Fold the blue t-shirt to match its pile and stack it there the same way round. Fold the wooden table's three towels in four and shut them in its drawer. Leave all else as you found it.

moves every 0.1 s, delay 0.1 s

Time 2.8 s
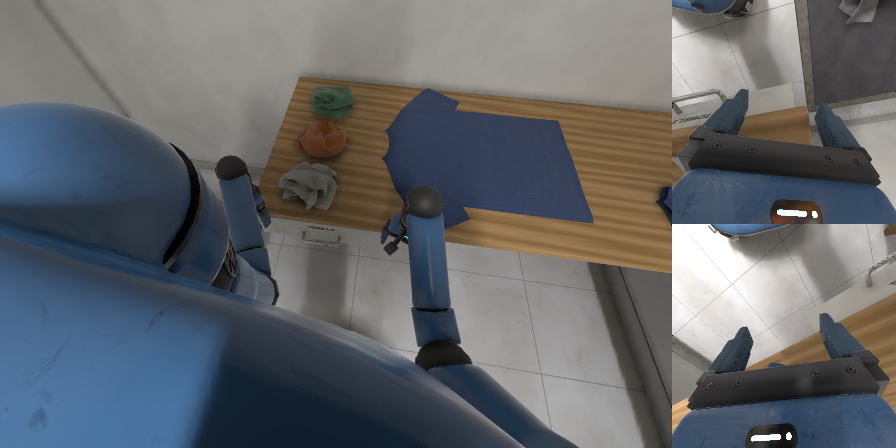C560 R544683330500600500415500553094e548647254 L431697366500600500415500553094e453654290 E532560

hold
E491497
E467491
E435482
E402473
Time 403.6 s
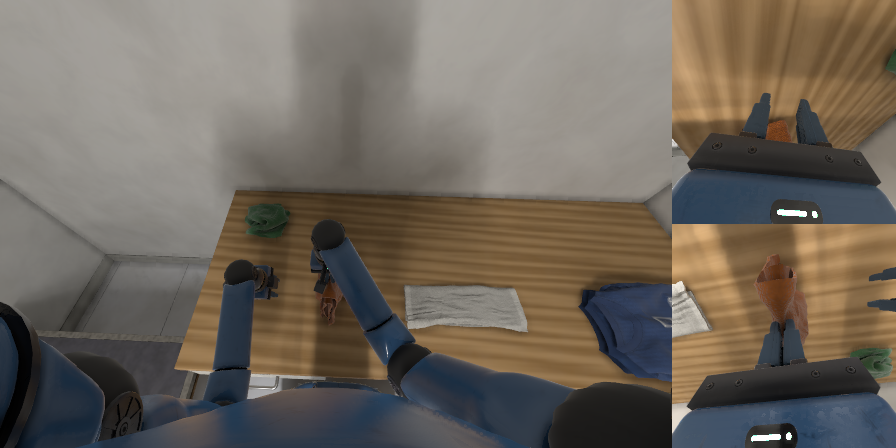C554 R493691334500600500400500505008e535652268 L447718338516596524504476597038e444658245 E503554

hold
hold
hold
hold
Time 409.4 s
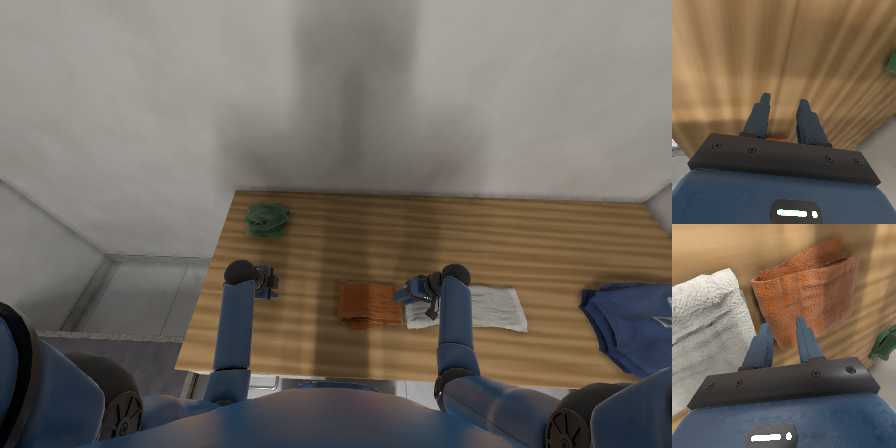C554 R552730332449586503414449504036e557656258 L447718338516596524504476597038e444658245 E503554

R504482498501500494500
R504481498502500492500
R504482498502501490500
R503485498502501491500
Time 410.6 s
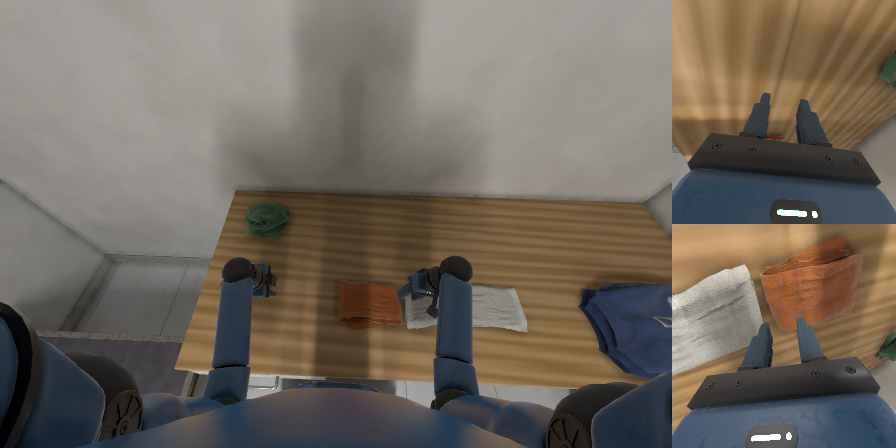C554 R555717331467594508406467502036e554658249 L445717339516596523496477597038e444658246 E503554

R499487502503499498500 L482491508497483499500
R499487502503498497500 L481491508496482499500
R499486502503498497500 L480490508496482498500
R500486502503499497500 L480490508497482498500
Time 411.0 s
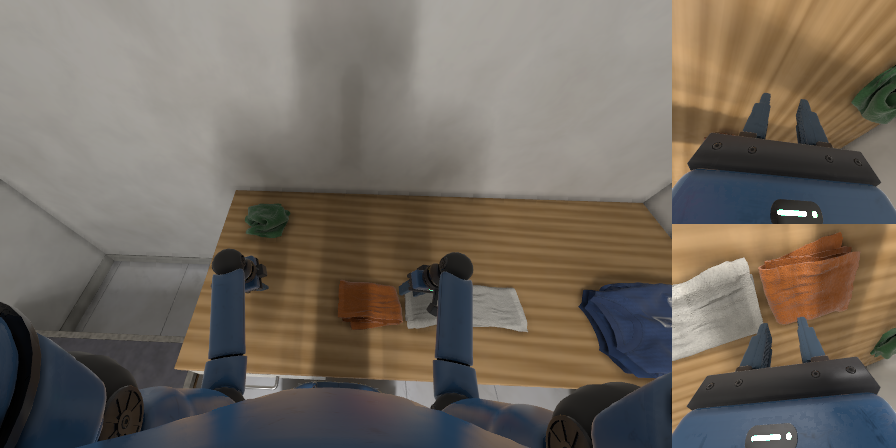C554 R554711332471595511404471499039e553658247 L437713343512597522471483594038e444658250 E503554

R500486501503499497500 L481490508497482498500
R499486501503498497500 L481490508497482499500
R499486502504498497500 L480490508497482499500
R500486502504499498500 L480490508497483499500
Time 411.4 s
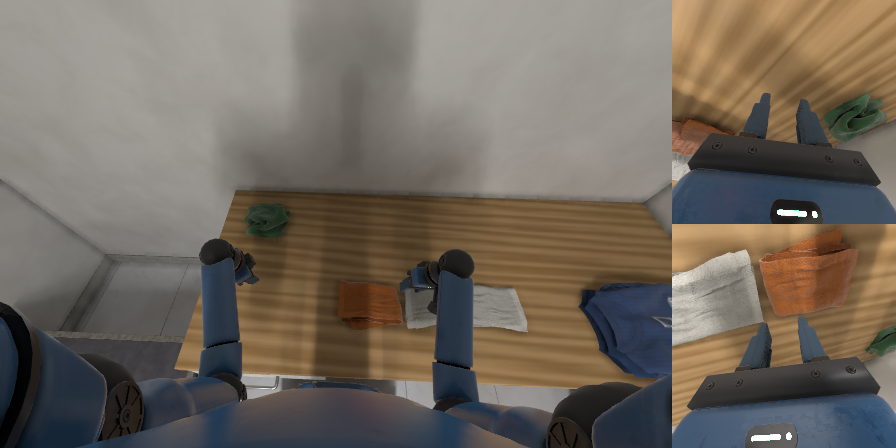C554 R554705332475596515403476496039e553658246 L428709346509598520446488583038e442658256 E503554

R500486502503499498500 L480490508498483499500
R499485502503498497503 L481490508498482499500
R499485502503498497500 L481490508498481499500
R499486501503499497500 L480490508498482499500
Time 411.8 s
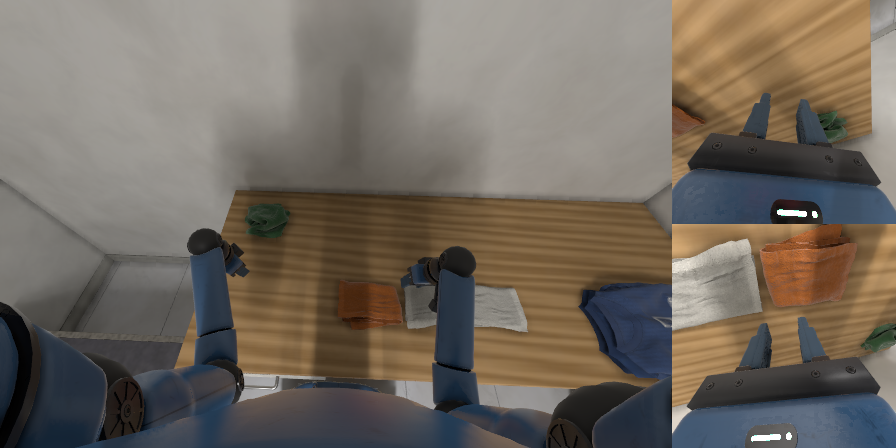C554 R554698333479596520402480492039e552658245 L419705350506598519425492566038e440657262 E503554

R500486502503499497500 L480490508498482499500
R500486502503499497500 L480490508498482499500
R499486502503498497500 L481490509498482499500
R499486502503498497500 L481490508499482499500
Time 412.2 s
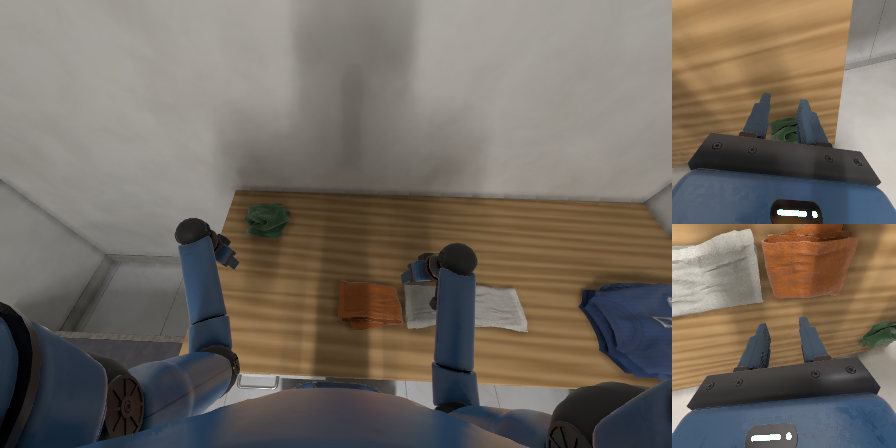C554 R554692334483596524402485490042e552658244 L411700354502599517410495542038e437655269 E503554

R500485502503499497500 L480490508499482499500
R500485502503499497500 L480490508499482499500
R499486502503498497500 L480490508499482500500
R499486502503498497500 L481490508499482500500
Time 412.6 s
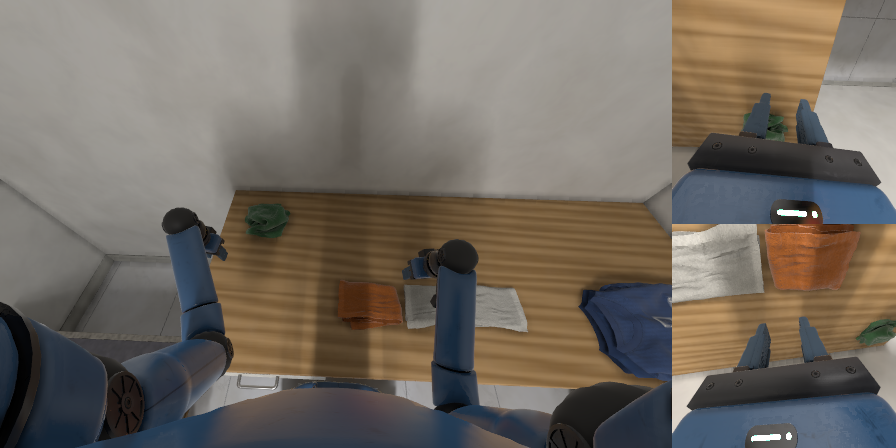C554 R553685335487595529401491486042e552658244 L401696358499599515401497512038e432652276 E503554

R500486502503499497500 L481490508499482500500
R500485502503499497503 L480489508500482500500
R500485502503499496500 L480490508500481499500
R499486501503499496500 L481490508500482499500
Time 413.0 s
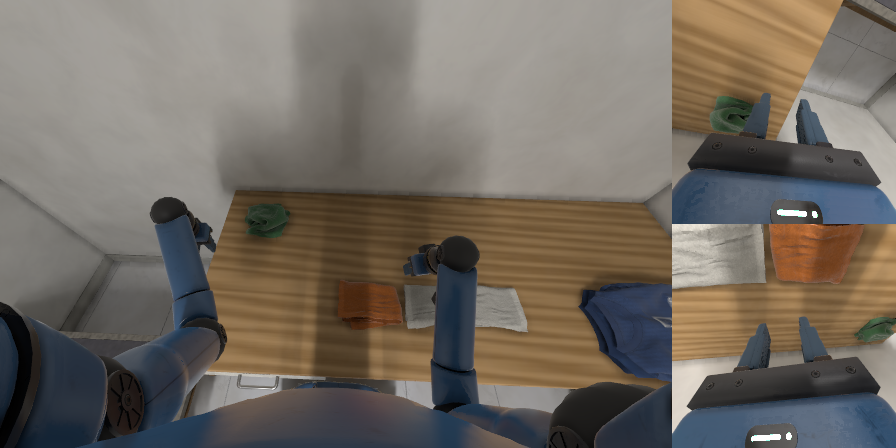C554 R553679336491594532401496484043e552658245 L393692361496599514401498488038e429650281 E503554

R499486501502498497500 L481490508500482500500
R500485502502498497500 L480490508500482500500
R500485503503499497500 L480490508500482500500
R499486502503499497500 L481489508500482501500
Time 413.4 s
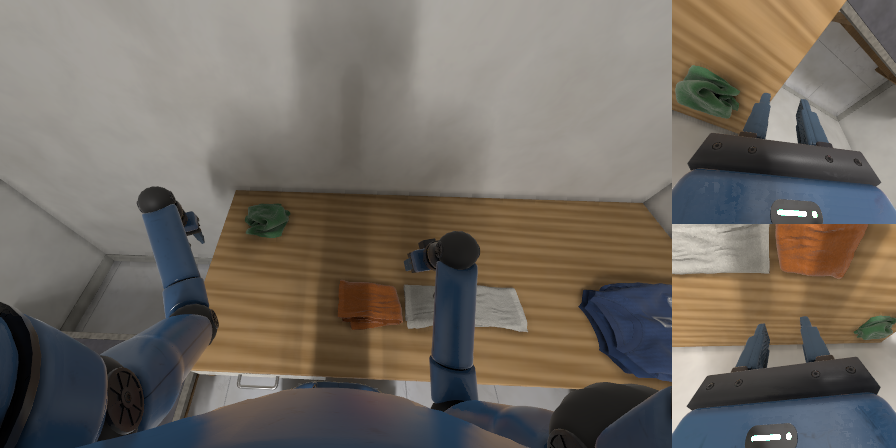C554 R553673337495593536402502482045e552658246 L385687365493599512408498461038e424647287 E503554

R499486501503499497500 L481489508501482501500
R500485502503498497500 L480490508501482500500
R500485502503498496500 L480490508501482500500
R499486502503499496503 L481489508501482501500
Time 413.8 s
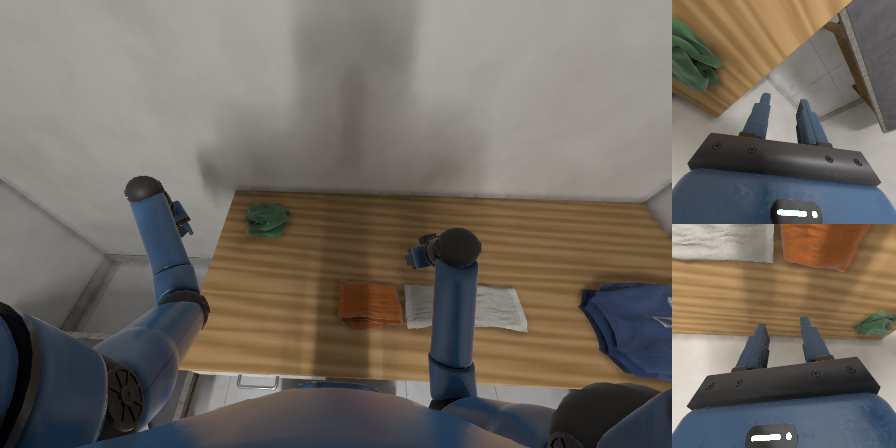C554 R553666338499592540402507480045e552658248 L376683369489599510423498437038e420642293 E503554

R499487502502499497500 L482490508501483501500
R500487501502499498500 L483491507501484500500
R500490501502499498500 L487493505501487500500
R500493501501499498500 L491495504501491501500
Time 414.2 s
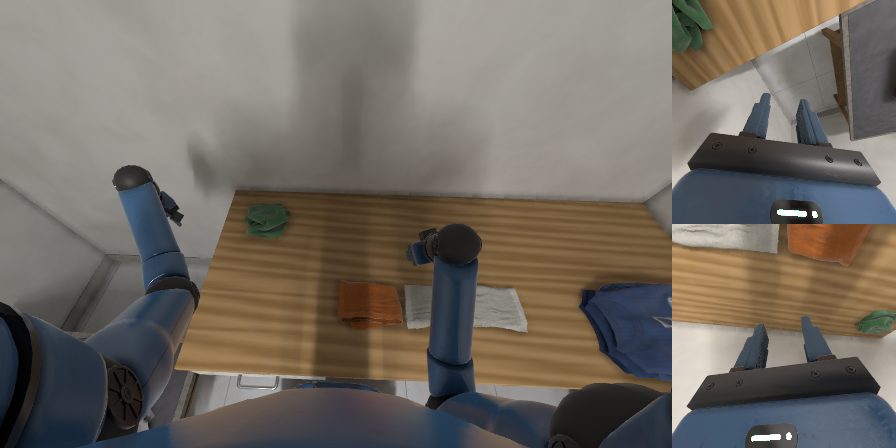C554 R553661338502590543403512479048e552658250 L368679372486599509441499419038e415637298 E503554

R500496500 L495497502
hold
hold
hold
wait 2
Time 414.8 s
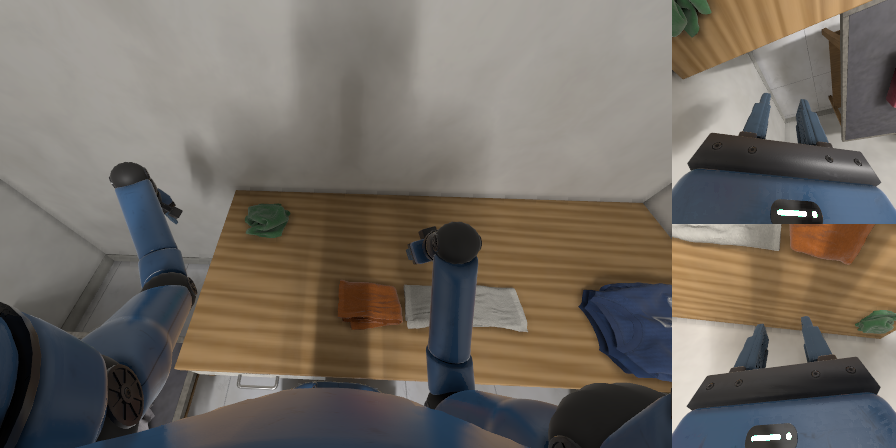C554 R553659338503590544403514478048e552658251 L366678373485599509446499416038e414635300 E503554

hold
L501500501
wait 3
B500501497
B500503488
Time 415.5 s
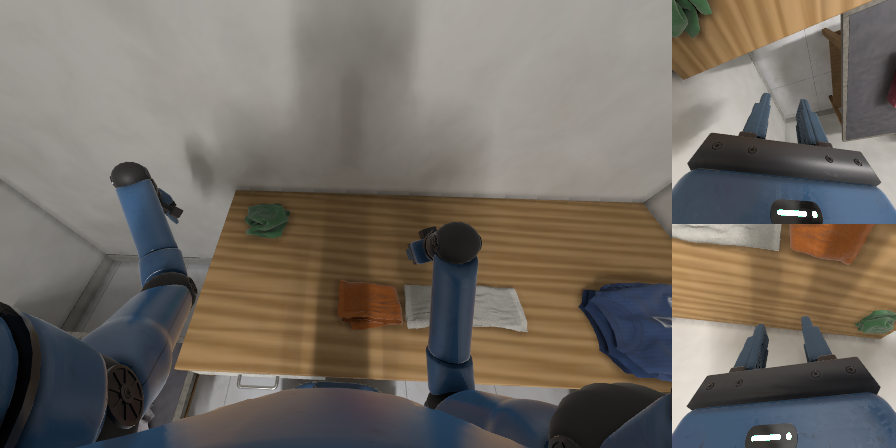C554 R553659338503590544403514478048e552658251 L367678373485599509446499416038e414635300 E503554

B500506474
B500509461
L500500500 B500512450
B500514441
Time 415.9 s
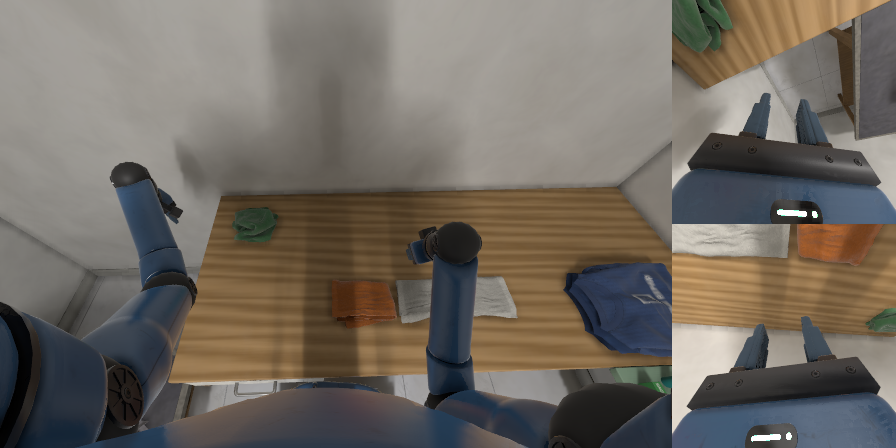C554 R553659338503590544403514478048e552658252 L366678373485599509446499416038e413635298 E503554

B501516434
B501517429
B501517427
B500517427
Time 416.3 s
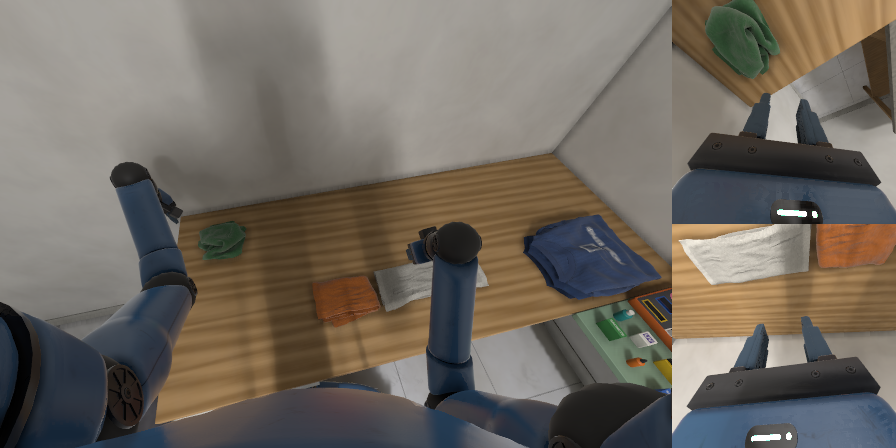C554 R553659338503590544403514478048e552658253 L367678373485599509446499416038e413635297 E503554

B500517430
B500515435
B501513442
B501511453
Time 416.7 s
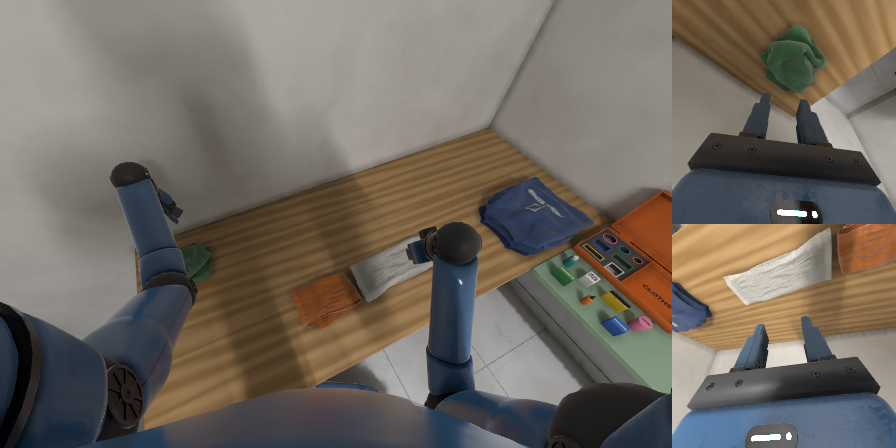C554 R553659338503590544403514478048e552658252 L367678373485599509446499416038e413635298 E503554

B500509464
B500505477
B500502490
hold
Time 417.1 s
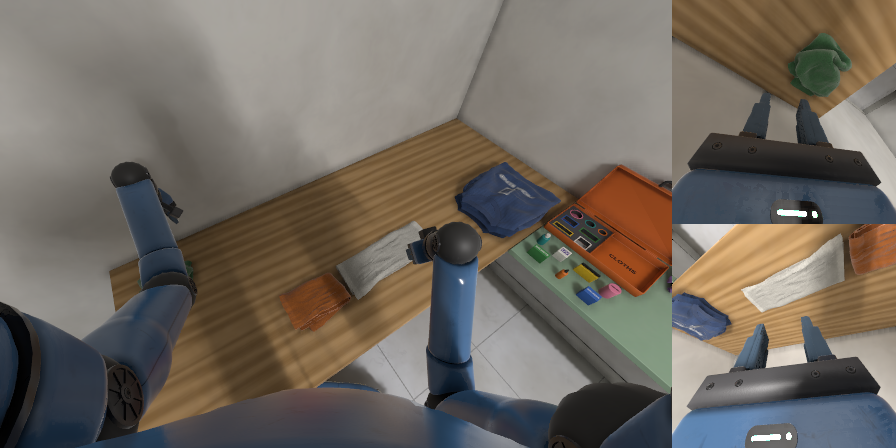C554 R553659338503590544403514478048e552658251 L367678373485599508446499416038e414635299 E503554

hold
R500501499 L500500500
R500505500e500505500 L500505500e500505500
R500510500e500511501 L500510500e500511500
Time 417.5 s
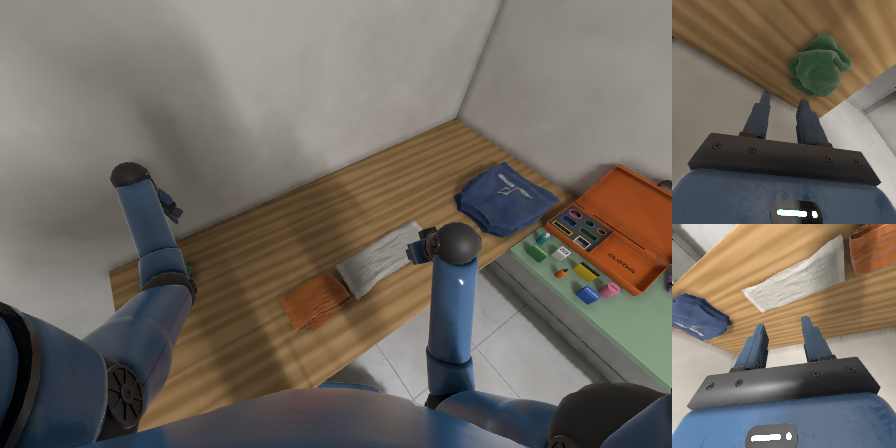C554 R553660338503590544403514478048e551657251 L366678373485598509446499416038e414635300 E503554

R500515500e500517501 L500516500e500517500
R500520501e500520500 L500520500e500520500
R500525500e500521497 L500525500e500521500
R500525499e500521496 L500525500e500521500
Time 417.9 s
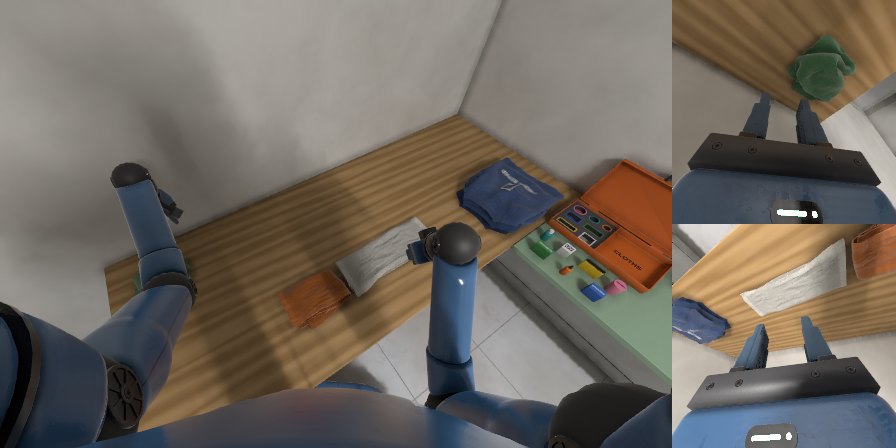C554 R553660339503590544403514478048e552656251 L367679373485599509446499416038e414634299 E503554

R500522499e500521498 L500522500e500521500
R500520500e500521501 L500519499e500521500
R500519500e500521501 L500519500e500521500
R500520500e500521500 L500520500e500521500
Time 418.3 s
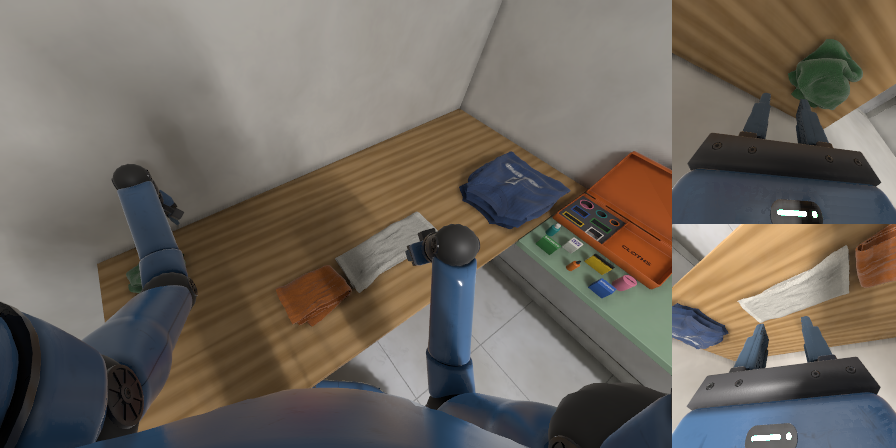C554 R553661339503590544403514478048e552657250 L366680373485599509446499416038e414634300 E503554

R500521500e500521500 L500521500e500521500
R500521500e500521500 L500521500e500521500
R500520499e500521500 L500520500e500521500
R500521499e500521499 L500521500e500521500
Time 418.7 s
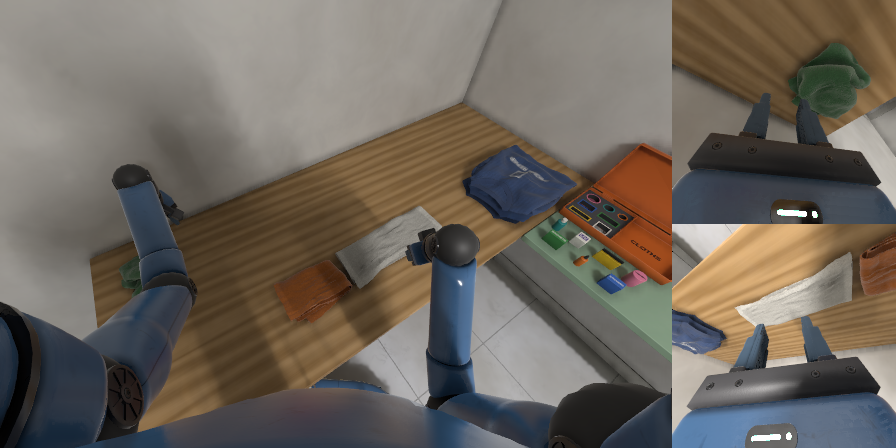C554 R553661339503590544403514478048e552657250 L366680373485599509446499416038e414634299 E503554

R500520500e500521500 L500520500e500521500
R500520500e500521501 L501520499e500521500
R500519500e500520501 L500519500e500521500
R501520500e500520500 L500520500e500520500
